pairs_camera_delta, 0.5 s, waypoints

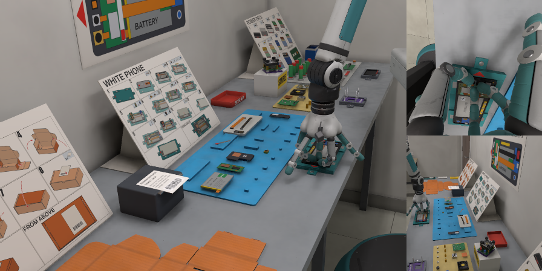R 313 74 1207, 3 92 39, -33 -36 87, 12, tips 0 -14 132, 112 -37 129, 8 11 132, -8 12 132, -110 -35 132. Base. Camera 576, -6 -92 -39

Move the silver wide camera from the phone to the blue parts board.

position x=+1 y=+1 z=+1 rotation rx=-0.1 ry=-0.4 rz=-0.6 grip=-8 thumb thumb_x=+0 thumb_y=+1 thumb_z=+0 index index_x=+0 index_y=+0 index_z=+0 middle middle_x=-3 middle_y=-4 middle_z=+0 ring ring_x=+3 ring_y=-5 ring_z=+0 little little_x=-4 little_y=-1 little_z=-4 | base forward=+0 left=+0 turn_left=+0.0
